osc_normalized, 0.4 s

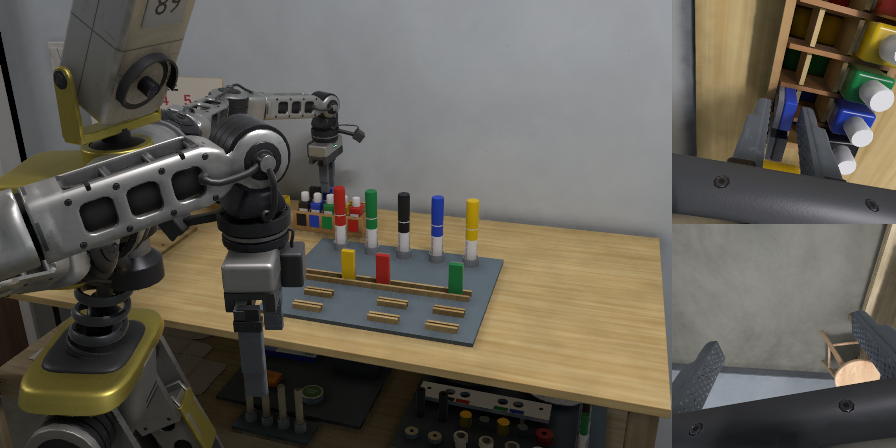R 301 -364 1127, 0 0 -100, 0 100 0, 110. L 284 731 912, 1 0 -100, -32 -95 -1, 24. Base. Camera 423 -987 1524, -7 92 -38, 100 6 -4

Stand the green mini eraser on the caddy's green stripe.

[0.000, 0.000, 0.000, 0.000, 0.000, 0.000, -1.00, 0.110, -0.178, 0.396, 0.000, 0.000, 0.000, 0.42, 0.000, 0.000, 0.000]
